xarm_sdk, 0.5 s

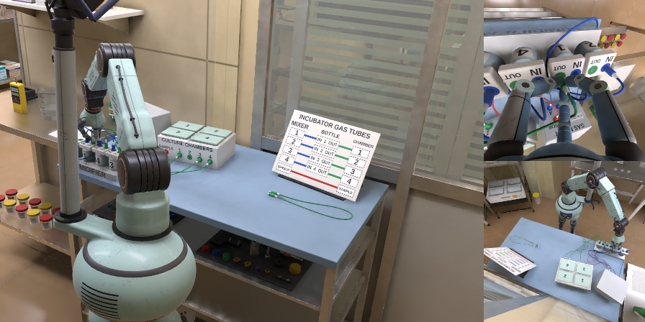R 426 543 129, 23 30 -92, 54 75 38, 7, tips 0 -13 144, 9 4 145, -10 6 145. Base. Camera -1013 -704 897, 84 35 -42, 41 -91 5
arm.set_servo_cartesian([426.5, 543.2, 128.6, 157.6, 0.4, 143.9])
arm.set_gripper_position(41)
arm.move_thumb(0.0, -12.5, 144.0)
arm.move_index(9.3, 4.4, 145.0)
arm.move_middle(-9.9, 6.0, 145.0)
base.move(0.0, 0.0, 0.0)

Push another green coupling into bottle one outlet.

arm.set_servo_cartesian([427.5, 543.6, 114.2, 157.9, 0.3, 143.9])
arm.set_gripper_position(48)
arm.move_thumb(0.0, 3.8, 134.7)
arm.move_index(-14.3, -8.7, 127.1)
arm.move_middle(13.8, -8.2, 127.2)
